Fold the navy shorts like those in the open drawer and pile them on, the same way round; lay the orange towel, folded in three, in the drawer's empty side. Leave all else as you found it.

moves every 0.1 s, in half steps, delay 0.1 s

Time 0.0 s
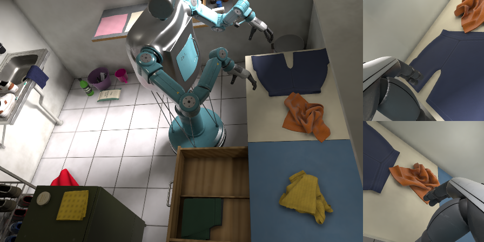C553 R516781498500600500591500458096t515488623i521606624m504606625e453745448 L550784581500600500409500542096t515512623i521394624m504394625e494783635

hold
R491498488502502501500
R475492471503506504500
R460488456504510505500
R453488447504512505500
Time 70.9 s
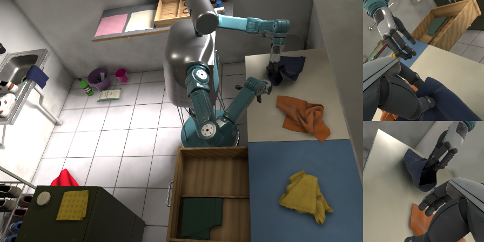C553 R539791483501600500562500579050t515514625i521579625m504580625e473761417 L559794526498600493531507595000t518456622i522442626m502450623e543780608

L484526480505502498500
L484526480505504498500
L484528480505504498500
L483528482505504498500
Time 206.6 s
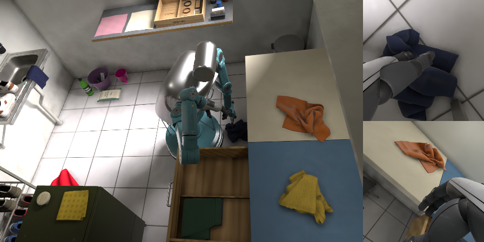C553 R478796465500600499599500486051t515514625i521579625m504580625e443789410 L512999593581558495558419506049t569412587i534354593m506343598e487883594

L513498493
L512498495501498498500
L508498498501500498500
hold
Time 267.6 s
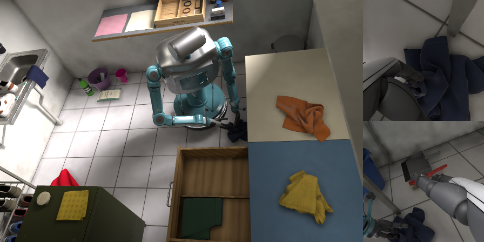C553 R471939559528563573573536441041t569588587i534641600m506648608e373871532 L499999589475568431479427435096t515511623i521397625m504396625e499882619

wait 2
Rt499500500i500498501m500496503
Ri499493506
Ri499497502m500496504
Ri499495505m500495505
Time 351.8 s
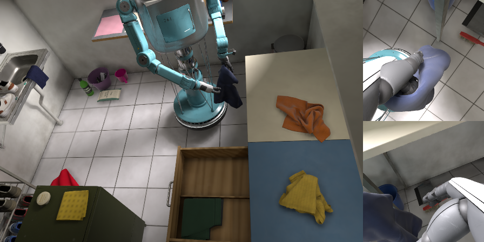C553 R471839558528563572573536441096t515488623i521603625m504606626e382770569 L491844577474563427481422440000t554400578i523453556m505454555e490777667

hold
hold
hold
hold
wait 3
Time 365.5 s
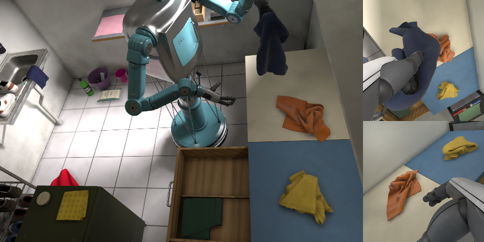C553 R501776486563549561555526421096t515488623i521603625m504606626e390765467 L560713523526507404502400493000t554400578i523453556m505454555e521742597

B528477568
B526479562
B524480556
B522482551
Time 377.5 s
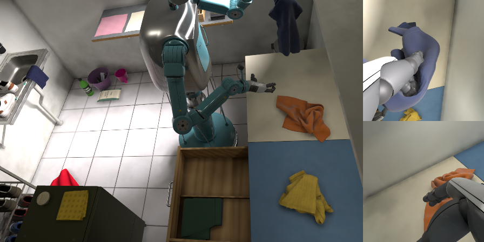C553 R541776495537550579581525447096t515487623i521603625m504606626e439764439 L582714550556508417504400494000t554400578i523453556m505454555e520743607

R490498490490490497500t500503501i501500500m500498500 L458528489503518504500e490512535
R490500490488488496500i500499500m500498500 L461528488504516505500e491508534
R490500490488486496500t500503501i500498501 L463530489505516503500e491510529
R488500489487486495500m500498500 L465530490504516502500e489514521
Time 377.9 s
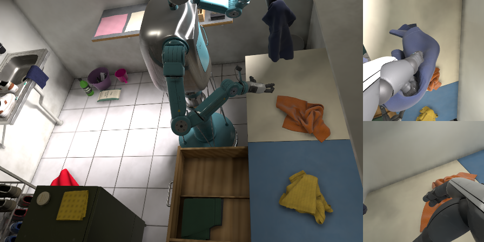C553 R538776493531555578586519452096t515491624i521603625m504604625e439758432 L572720547544511411505401491000t554400578i523453556m505454555e518746615

R486500488487486495500t500502501i500498501m500498500 L467532489504516502500
R485500490487484495500t500503501i500497501m500499500 L471534491505516503500
R487500491485482494500t500510502i500493501m500498500 L475534491505516503500
R487500491485482494500t500502500i500499500m501500500 L480534491505514503500
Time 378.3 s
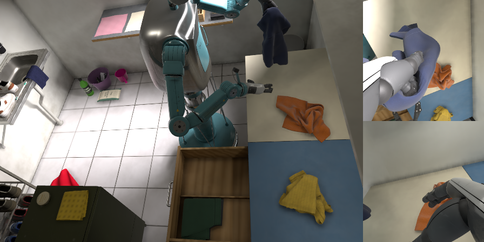C553 R535777491525561575591512460094t515493625i521601626m504602625e438753427 L565727545534514407505401487000t554400578i523453556m505454555e516749617

R487500491485484494500t500509502i500497501m500496501 L483536493506514501500
R487500491485484494500t500496499i500502499m500498500 L485538494506512501500
R486500492485482494500t501500500i500499500m500499500 L488540493505512503500
R488502493487482495500t501513501i500491501m500496500 L490542493506514501500
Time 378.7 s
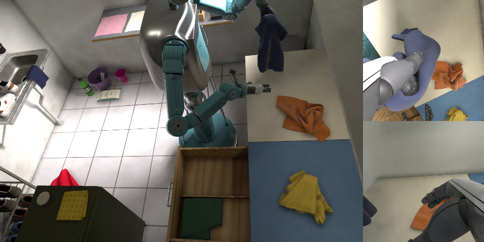C553 R532777489519568571595504470084t515500626i521598627m504600626e439745422 L561735543525518405505402483000t554400578i523453556m505454555e513752618

R489502494487482495500t500499499i500504499m500496500 L491546495506514501500
R489502494485484494500t500498498i500507497 L491548495508512502500
R490502497485484494500t500494498i500507497m500496500 L491548495508512502500
R489502499485482494500i500500498m500500499 L491548495509510500500
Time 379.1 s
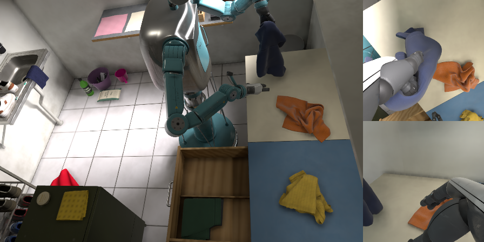C553 R529778487513576564599497484080t515500625i521595627m504596626e440736417 L558746542514523404504403477000t554400578i523453556m505454555e510755619

R491502500485482494500t500510501i500499500m500496500 L493550496509510500500
R492502502485484494500t500502500i500503499m500498500 L495548497508508502500
R492502502485484494500t500502500i500498499m500496500 L496546498508506502500
R492502502485482494500i500499499 L498546499509504500500
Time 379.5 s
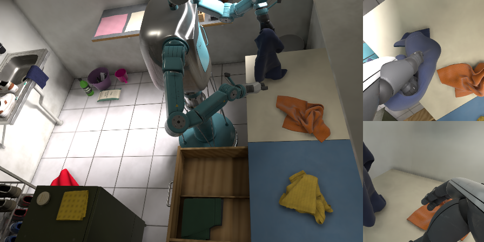C553 R527778487509582556600491497075t515504625i521596626m504593626e442732415 L557757541507529405503404471000t554400578i523453556m505454555e508758619

R493502505487482495500t500501500i500497500m500497500 L501544498507502499500
R494504506487484495500i500496500 L508544498506500501500
R493506505485484494500t500505500m500498500 L517542498506498501500
R493506505485482494500t500500499i501500500 L525542495506500501500
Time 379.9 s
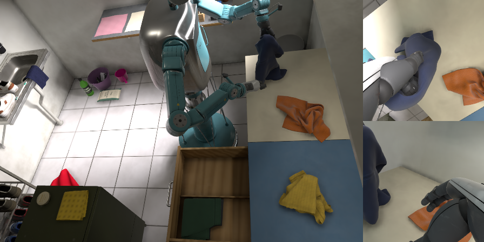C553 R526779488506587549599488509072t515504625i521593626m504590625e444731415 L557765541506533406503406467000t554400578i523453556m505454555e507759619

R493508505485482494500t500502500i500496500m500498500 L531542497506500501500
R495508504485484494500t500506500i500494500m500496500 L536542497507500499500
R493508505485484494500t501516500i500488500m500493500 L539540496
R493510505485484494500t500501500i500499500m500498500 L539536496504498500500
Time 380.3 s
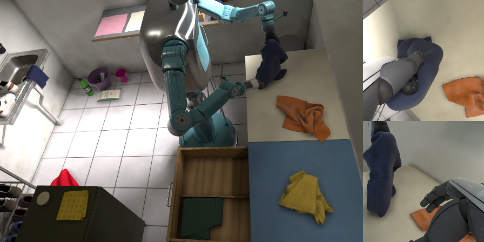C553 R524781489504592538596486525062t515509625i521586626m504586625e446731415 L565776540505538408503407462000t554400578i523453556m505454555e509758615

R493510505485482494500t500502500i500497500m500497500 L539534496504498500500
R493512505487482495500t499494500i500502500m500501500 L536530497504500500500
R494512503487484495500t500498500m500499500 L533528498505500498500
R493514505485484494500i500500499 L530526498507498499500
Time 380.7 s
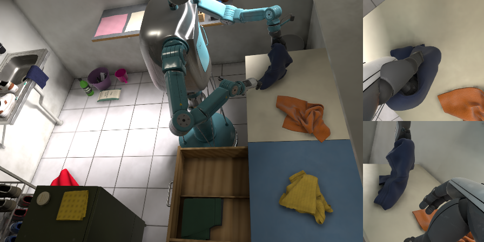C553 R522784489503596529591485539057t515511625i521583626m504584625e447732416 L573783539505540409504409460000t554400578i523453556m505454555e512755611

R494514506485482494500t500501500i500498500m500498500 L529524497
R493514505485484494500t500505500i500497500 L530522498504498500500
R494512503487484495500t500501500m500498500 L531522497504496500500
R493512505487486495500t500503500i500497500 L530520498504496500500
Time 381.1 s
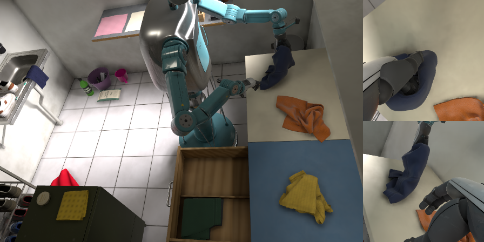C553 R521787490505598518585486551054t515513625i521581625m504582625e449734416 L579788538506544410504410457000t554400578i523453556m505454555e515751606

R495512504488486496500t500508499i500493499m500496499 L529518497503496499500
R495512504488488496500t500502500i500499500m500499500 L530518498504496500500
R496510503490488497500t500506499i500496500m500497500 L530516498504496500500
R495510504493490496500t500497500i500503500m500500501 L530514498503496499500
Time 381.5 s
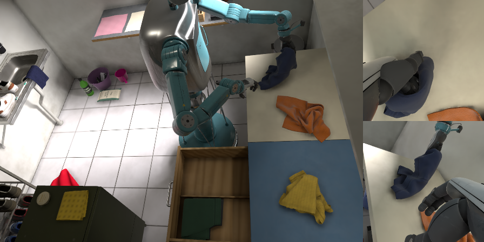C553 R520789490506599510579489560046t515517624i521577625m504580625e450736417 L586793538508546412506411454000t554400578i523453556m505454555e518746601

R496508503493492496500i500502500 L529510497503496499500
Rm500501500 L517504498
R500502500497498501500 L507502499
hold
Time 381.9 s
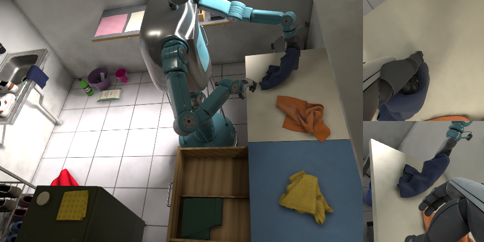C553 R520791491508599507576490564049t515515624i521579625m504579626e450737418 L590794538510547412506412453000t554400578i523453556m505454554e520742596

R500500500
hold
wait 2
R502504513500506496500
R504510527503514490500m500499500
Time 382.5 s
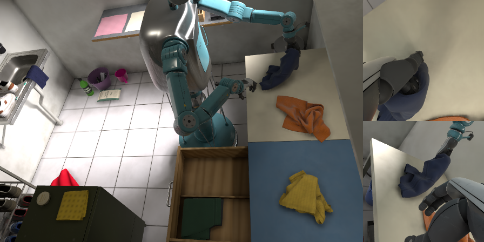C553 R520791491508600506576490564049t515515624i521579625m504580625e450739418 L591795538510547412506412453000t554400578i523453556m505454554e520742596

R505514537504520488500
R506514540503524486500i500499500
R508516543504528484500
R512518545505530482500t500501500
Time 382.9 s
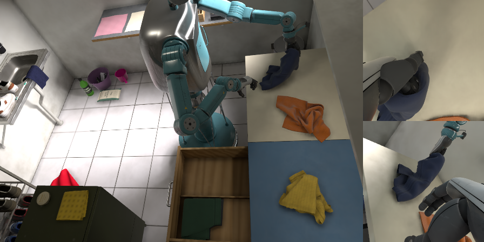C553 R521794499518598507584481552049t515515624i521579625m504579625e446753427 L591795538510547412506412453000t554400578i523453556m505454554e520742596

R513522543505530482500
R513522543504528484500
R514524542502528483500i500499500m500499500
R515524540502528483500
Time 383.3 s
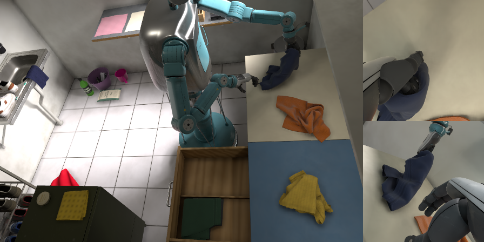C553 R524798507529596506589471534048t515515624i521578625m504579625e441766441 L591795538510547412506412453000t554400578i523453556m505454554e520742596

R513524539504526484500t500505500i500497500m500498500
R513524539503524486500t500501500i500499500m500499500e471534587
R516526538503524486500e477526585
R519526536503522486500i500501500
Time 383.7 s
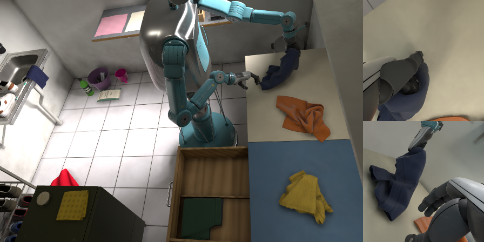C553 R528803515540592501590460515044t516518624i521576625m504577625e433776460 L590795538510547412506412453000t554400578i523453556m505454554e520742596

R519528533502520488500
R520528531501520489500e502512563
R522530530503518490500e519510544
R526530528503518490500e531508535
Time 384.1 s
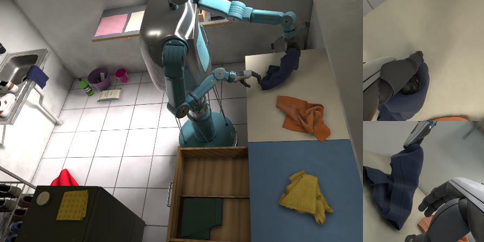C553 R533809523549587495587451499045t515517624i521577625m504577625e433780478 L590795538510547412506412453000t554400578i523453556m505454554e520742596

R526530523503516490500e536508531
R524528520503516490500e530506532
R520526518502514492500
R516520516501510494500
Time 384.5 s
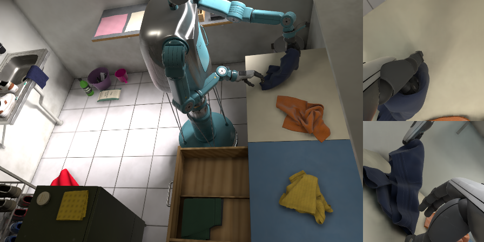C553 R538816528554584491583445487045t515517624i521577625m504577625e439781486 L591795538510547412506412453000t554400578i523453556m505454554e520742596

R509512509
R504504502501502498500
hold
hold
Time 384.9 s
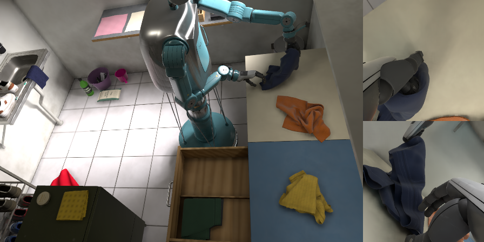C553 R540818529556582489581443484045t515517624i521577625m504577625e441781488 L591795538510547412506412453000t554400578i523453556m505454554e520742596

hold
R503502499
R507504499499498502500
R512504499
R513504498
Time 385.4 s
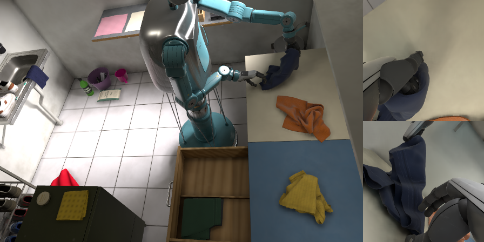C553 R541818529555583490581444485045t515517624i521577625m504577625e441781488 L591795538510547412506412453000t554400578i523453556m505454554e520742596

R511502497
R511500497
R511500497
R513500498
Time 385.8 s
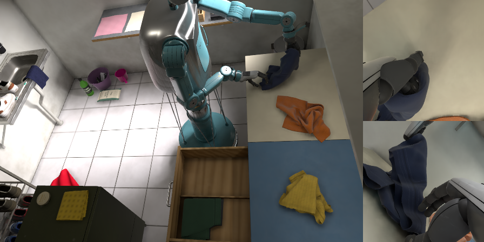C553 R544819529555583490581444485045t515517624i521577625m504577625e443781488 L591795538510547412506412453000t554400578i523453556m505454554e520742596

R512500499
R512500499
R512500499
R510500499
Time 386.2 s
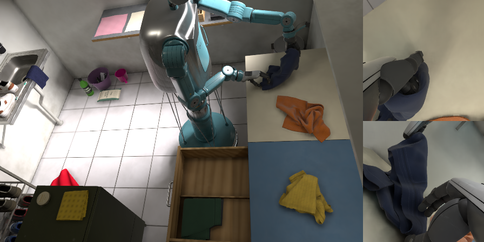C553 R546819528555583489581444485045t515517624i521577625m504577625e445781489 L591795538510547412506412453000t554400578i523453556m505454554e520742596

R510498499
R510498499
R511496497
R511494497
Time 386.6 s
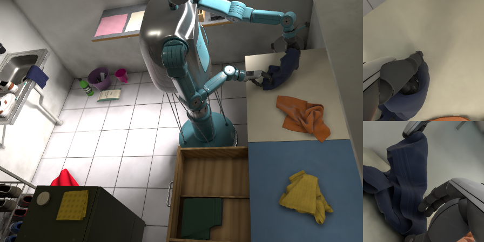C553 R548818528555583490581444485046t515516624i521577625m504577625e447781489 L591795538510547412506412453000t554400578i523453556m505454554e520742596

R510494499
R507496499
hold
R500500500
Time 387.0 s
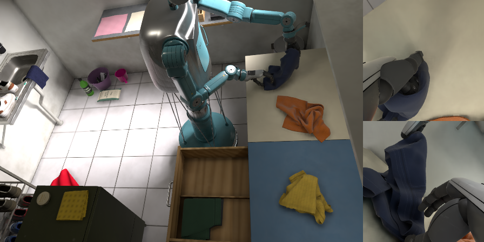C553 R550817528555583490581444485046t515516624i521577625m504577625e448781489 L591795538510547412506412453000t554400578i523453556m505454554e520742596

hold
Rt500501500i500499500m500499500
R503502499501502507500e509500496
R505504498502502517500e524498490
R505504498503500520500t500503500i500498500m500499500
R504504500505500521500t500501500i500499500
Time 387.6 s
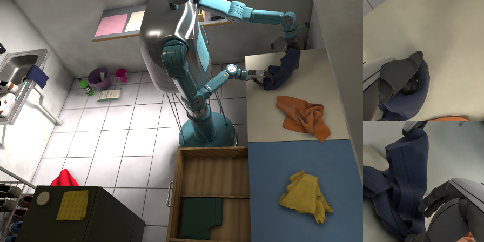C553 R551818527549587490585450483044t515517624i521576625m504576625e451781488 L591795538510547412506412453000t554400578i523453556m505454554e520742596

R503504499504500518500t500502500i500498500m500499500
R503502499503500515500t500510498i500493499m500496499
R501502498502500513500t500503500i500497500m500497500e515498494
R500502500502500508500t500508499i500495499m500497499
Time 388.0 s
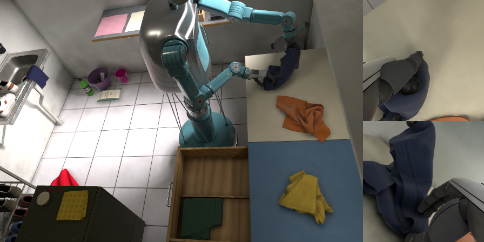C553 R551819527537592492591462482035t515523624i521572625m504574625e454781488 L591795538510547412506412453000t554400578i523453556m505454554e520742596

R500504500502500505500t500497501i500501501m500500501e512500491
R500502500500500504500t500499500i500499500m499500500
R498502499500500504500t501510498i500493499m500496499
R498502499t500502500i500497500m500497500
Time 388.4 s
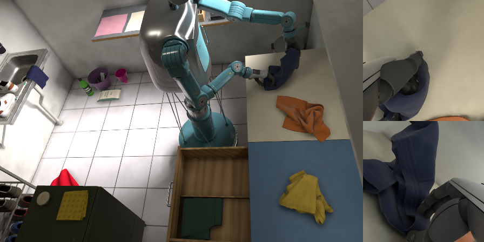C553 R550820527534594493592465482034t515523624i521571625m504573625e455781487 L591795537510547412506412453000t554400578i523453556m505454554e520742596

R498502499501500503500t500503500i500496500m500496500
R497502501t499500501i500498501m500497501
R497502501i500496500m500496500
R497502501t500503500i500496500m500495500
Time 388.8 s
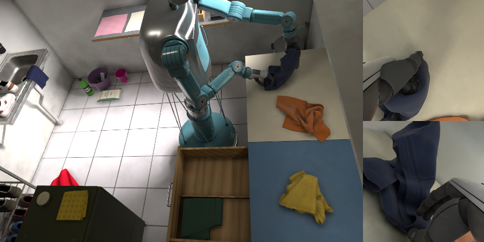C553 R550820527532595494593467482024t515528624i521565625m504568625e455781487 L591795538510547412506412453000t554400578i523453556m505454554e520742596

R496502500t500504500i500495500m500495500
Ri500496500m500495500
Rt500503500i500495500m500495500
R497500501t500503500i500495500m500495500
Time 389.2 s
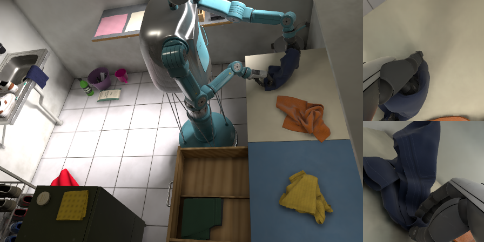C553 R549820527532595493593467482015t515531624i521560625m504562625e455781487 L591795538510547412506412453000t554400578i523453556m505454554e520742596

R497502501499500497500t500504500i500495500m500495500
R497502501t500504500i500495500m500495500
R498500499499500497500t500504500i500494500m500495500
Rt500504500i500494500m500494500
